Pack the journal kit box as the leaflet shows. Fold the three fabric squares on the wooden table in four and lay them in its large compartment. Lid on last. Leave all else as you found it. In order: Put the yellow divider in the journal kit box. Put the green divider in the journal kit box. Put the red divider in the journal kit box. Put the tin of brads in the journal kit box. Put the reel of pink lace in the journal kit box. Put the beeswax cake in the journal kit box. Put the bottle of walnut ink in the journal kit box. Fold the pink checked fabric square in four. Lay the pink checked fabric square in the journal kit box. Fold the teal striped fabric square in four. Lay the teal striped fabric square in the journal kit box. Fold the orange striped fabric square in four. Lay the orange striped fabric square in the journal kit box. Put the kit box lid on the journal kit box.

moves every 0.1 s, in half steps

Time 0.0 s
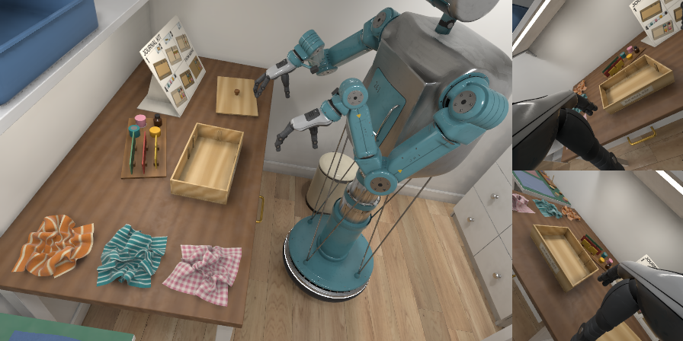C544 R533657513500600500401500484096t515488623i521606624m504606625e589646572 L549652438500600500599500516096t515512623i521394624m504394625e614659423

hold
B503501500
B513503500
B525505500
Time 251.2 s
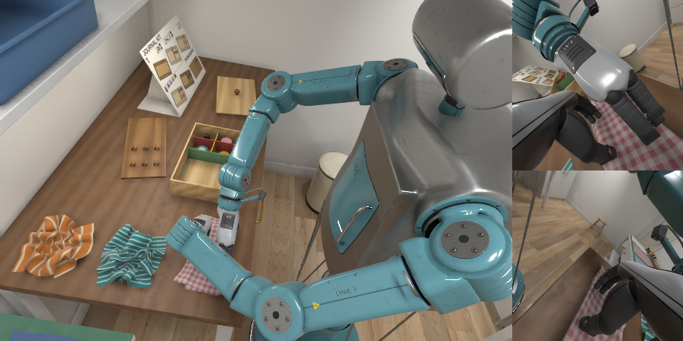C544 R505705376500600500486500401056t515511624i521582625m504582625e531620456 L487705379500600501488501401056t515489625i521418625m504418625e532640309

hold
hold
R500504500 L500504500
R500506500 L500506500500502500500
R500508500 L499508501
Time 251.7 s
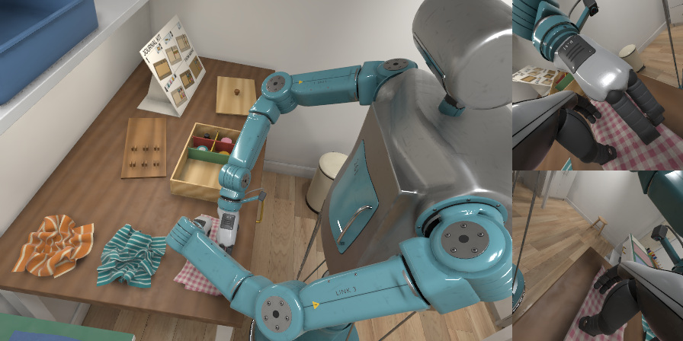C544 R505706376500600500486500401056t515511624i521582625m504582625e531620455 L487706379500600501487501401056t515489625i521418625m504418625e532640310

R500510500 L497510500
R500512500 L500512500
R500512500 L501512499497500500500
R500512500 L500512500
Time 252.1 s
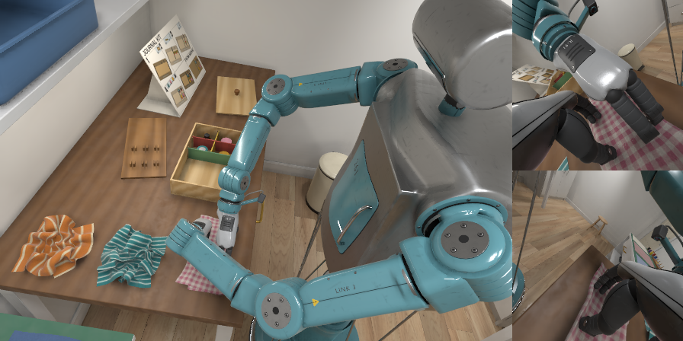C544 R505708376500600500486500401056t515511624i521582625m504582625e532622455 L487709379500600499487499401056t515489625i521418625m504418625e532641311

R500510500 L499508501
R500506500 L500506500
hold
L500502500
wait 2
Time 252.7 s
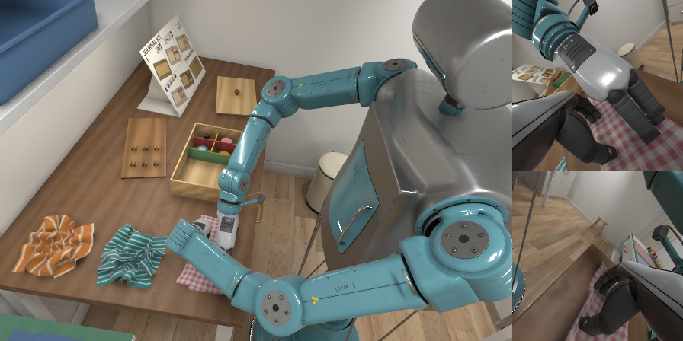C544 R505709376500600500486500401056t515511624i521582625m504582625e532623454 L487710379500600499487499401056t515489625i521418625m504418625e532641312

R500502500
R500504500 L500504500
R500504500500502500500 L500506500
R500506500 L500508500m500500501
Rt501500501
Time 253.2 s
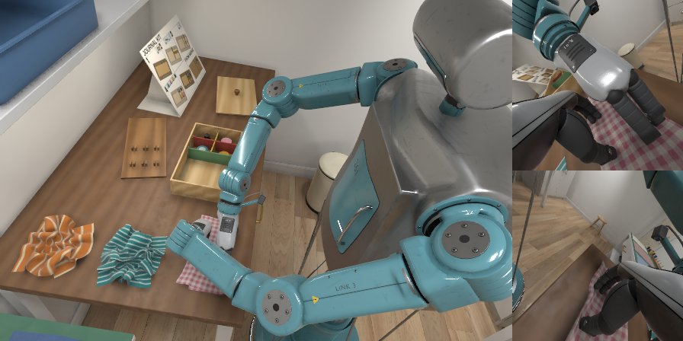C544 R505710376500600500485500401056t515511624i521582625m504582625e532623454 L487710380500600500487500401056t515489625i521418625m504418625e532641313

hold
R500508500t501502500i500499500 L500508497i500501500
Rt501509499i500495500m500498500 Lt500490499i500506500m500503500
Rt501519498i500489499m500495500 Lt501480497i500512498m500506499
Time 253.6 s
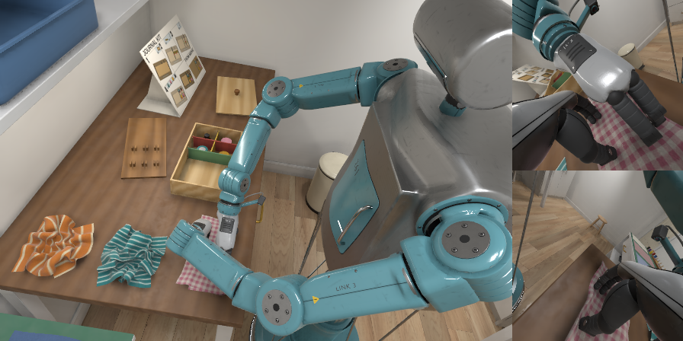C544 R505710376500600500485500401054t515512624i521581625m504581625e532623454 L487710380500600500487500401054t515488625i521420625m504419625e532641313

R500506503t502525496i500485498m500492499 Lt502475496i499516498m500509499
Rt502522495i500484497m500491498 L500510497t501481496i499514498m500509499
R500508503t501512497i500490498m500492499 Lt500492499i500508499m500507500
Rt500501500i500496500m500495500 Lt499501501i500503500m500505501
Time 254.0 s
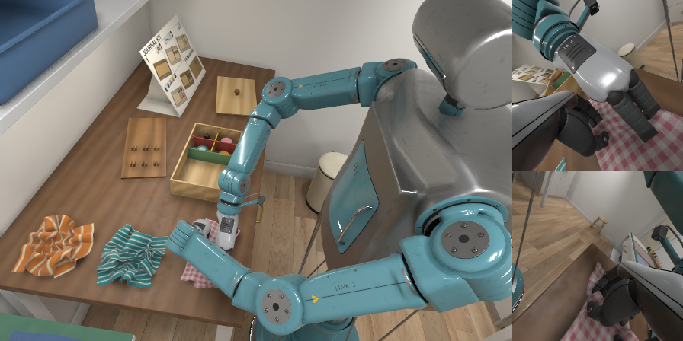C544 R504710376500600500485500401016t516537620i521564623m504571623e532623454 L487710380500600500487500401017t516464621i521436623m504430623e532641313

Rt500495502i500501501m500498501 Lt499505502i500500501
R501506501t500493503 Lt499506502i500499501
Ri500503501m500499501 L500508497
R500508503t500496502 L500510497i500498501
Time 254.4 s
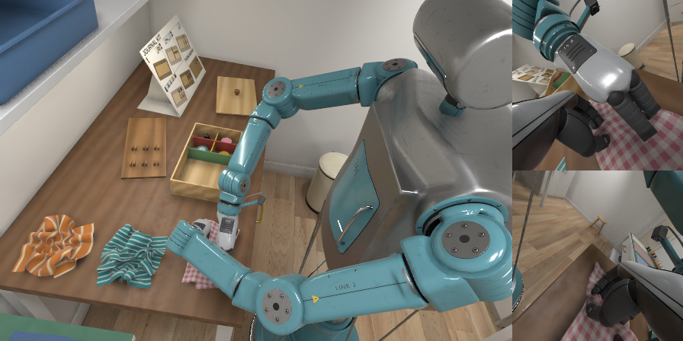C544 R504710376500600500485499401019t516533622i521565624m504569624e532623454 L487710380500600500487500401019t515469623i521436624m504432624e532641313

Rt500493502i500505501m500502501 Lt500506501i500496501m500498501
R502510504t499489502i500508501m500505501 Lt500510501i500491501m500495501
Rt499486502i500509501m500506501 Lt500512501i500489501m500493501
R502508504t499486502i500508501m500506501 L501508496t500511501i501489501m500493501
